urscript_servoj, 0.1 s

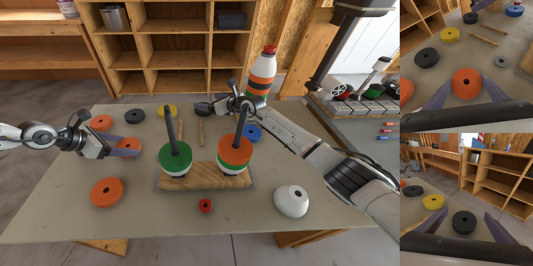R joints 55 19 -55 64 -125 28 -5, 747 -31 75, 73 54 -43, 59 -80 0, 110. L joints -61 119 27 106 -69 12 -19, 527 277 21, 49 -42 -76, -65 -76 0, 88. Torso joints 279. Base. Head 0 46. Camera 150 0 489, 69 0 -72, 0 -100 0
servoj([0.9594, 0.3251, -0.9549, 1.1219, -2.1757, 0.4972, -0.0914]) # right
rq_move(36) # right
servoj([-1.0676, 2.0843, 0.4788, 1.8491, -1.2095, 0.2024, -0.3331]) # left
rq_move(79) # left
set_torso([0.279])
set_base([0.000, 0.000, 0.0000])
set_head([0.0014, 0.8097])

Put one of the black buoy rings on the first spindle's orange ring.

servoj([0.9591, 0.3255, -0.9548, 1.1227, -2.1762, 0.4972, -0.0909]) # right
servoj([-1.0457, 2.0803, 0.4721, 1.8571, -1.2099, 0.2140, -0.3280]) # left
rq_move(103) # left
